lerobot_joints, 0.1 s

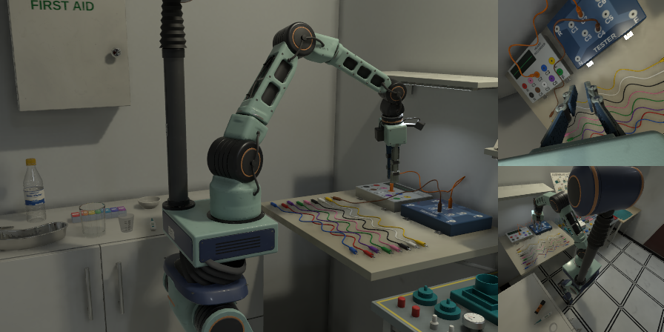R joints -23 33 -25 90 27 51 10, 616 89 148, 20 14 -97, -36 -91 -21, 21. Torso joints 372. Base. Camera -482 -1178 555, 41 88 -23, 91 -42 0
{"j1.pos": -23.3, "j2.pos": 32.5, "j3.pos": -25.2, "j4.pos": 89.6, "j5.pos": 26.9, "j6.pos": 50.9, "j7.pos": 9.9, "grip.pos": 15, "t1.pos": 372.2, "forward.pos": 0.0, "left.pos": 0.0, "turn_left.pos": 0.0}

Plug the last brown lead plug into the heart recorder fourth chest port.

{"j1.pos": -24.4, "j2.pos": 35.9, "j3.pos": -22.7, "j4.pos": 87.6, "j5.pos": 31.7, "j6.pos": 56.4, "j7.pos": 19.1, "grip.pos": 15, "t1.pos": 372.2, "forward.pos": 0.0, "left.pos": 0.0, "turn_left.pos": 0.0}
